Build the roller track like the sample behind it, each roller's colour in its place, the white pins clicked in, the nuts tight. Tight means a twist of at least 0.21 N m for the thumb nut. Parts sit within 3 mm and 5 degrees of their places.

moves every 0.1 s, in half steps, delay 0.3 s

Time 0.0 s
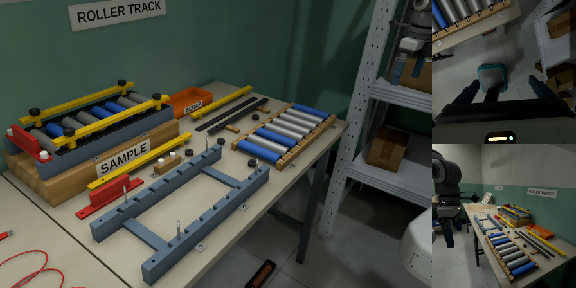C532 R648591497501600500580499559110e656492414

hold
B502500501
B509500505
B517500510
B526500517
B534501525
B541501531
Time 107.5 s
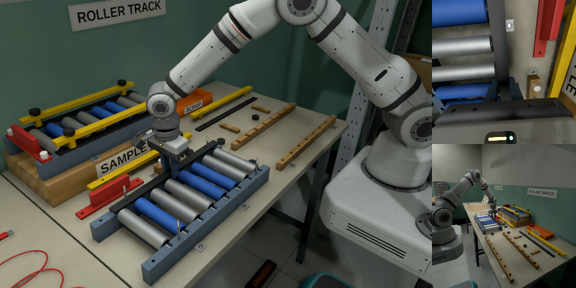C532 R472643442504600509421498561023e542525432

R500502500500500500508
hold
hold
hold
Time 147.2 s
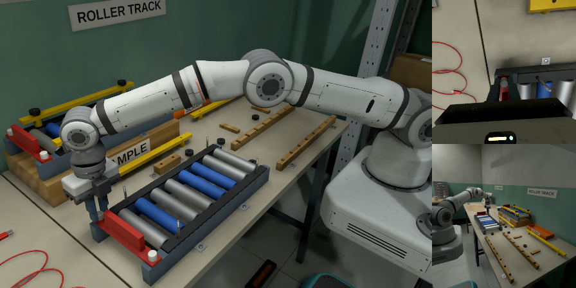C532 R436640396499600501562500579016e525561411

R500506500
R500500500
R500496500
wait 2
R500496500500500500512
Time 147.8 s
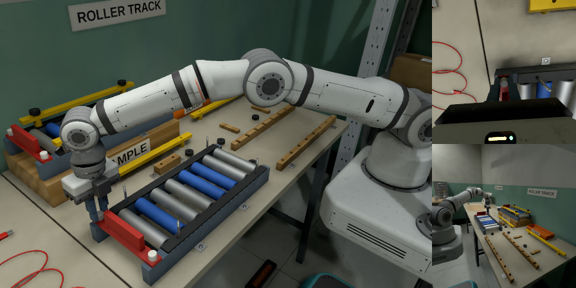C532 R436640396499600501562500579016e525560411

hold
hold
hold
R502500499
hold
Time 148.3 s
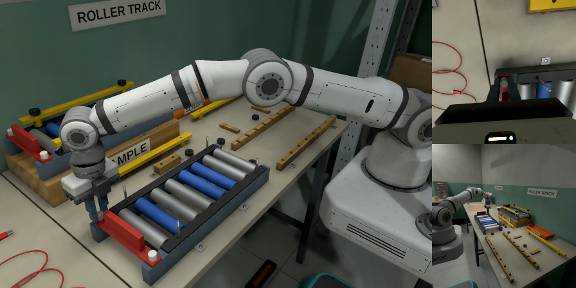C532 R435640396499600501562500579021e525560411

hold
hold
R501474506500496500508
R501450518500486500500
R503448546500464500500
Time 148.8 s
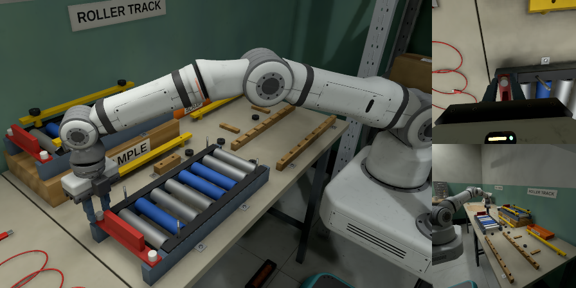C532 R436639396499600501562500579028e525560411

R506470577500440500500
R505486593500428500500
R505490597500424500500
R506492595500424500500
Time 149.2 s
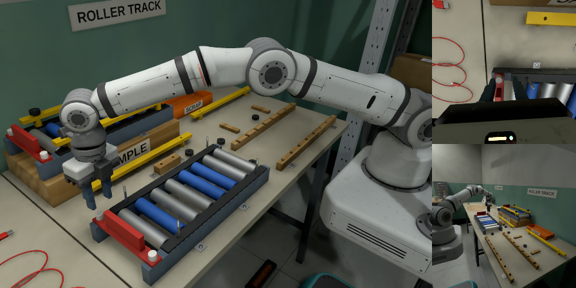C532 R436632402499600501548500588036e526555413

R506494595502424499500
R506492595502424499500
R506492595500424500500
R505492593500426500500
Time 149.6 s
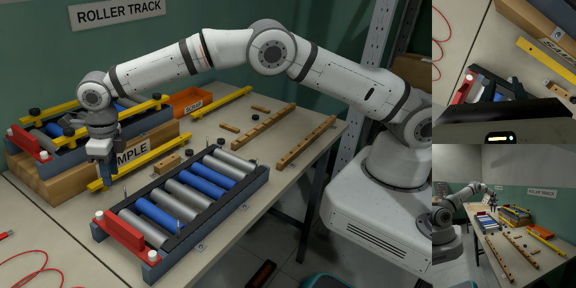C532 R438630421499600500497500600036e528548423

R506492586500430500500
R505494572502440499500
R505494559500452500500
R502496542500466500500
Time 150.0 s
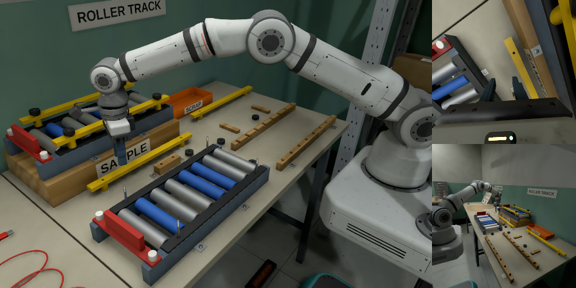C532 R440629440499600500448499585036e529545433

R501498527500478500500
R501500513
hold
R502498499501500502500
